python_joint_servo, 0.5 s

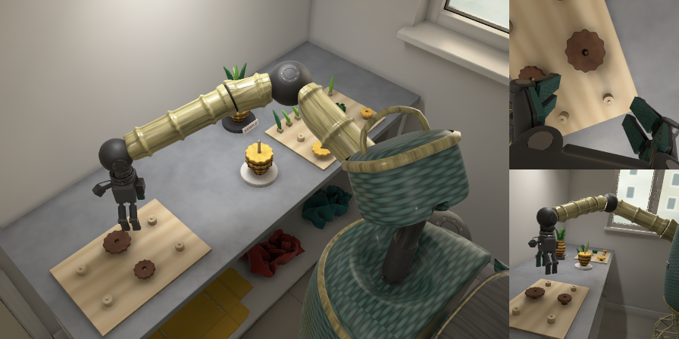R joints 110 5 70 83 -66 -75 19, 743 198 900, -2 1 -100, 79 -62 -3, 103. Torso joints 532. Base. Camera -132 499 1997, 51 -45 -73, -66 -75 -1
arm.servo_j([1.912, 0.094, 1.213, 1.449, -1.153, -1.307, 0.327])
arm.gripper.move(0.103)
torso.move(0.532)
base.move(0.000, 0.000, 0.000)

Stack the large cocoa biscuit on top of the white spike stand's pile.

arm.servo_j([1.862, -0.042, 1.208, 1.309, -1.163, -1.294, 0.340])
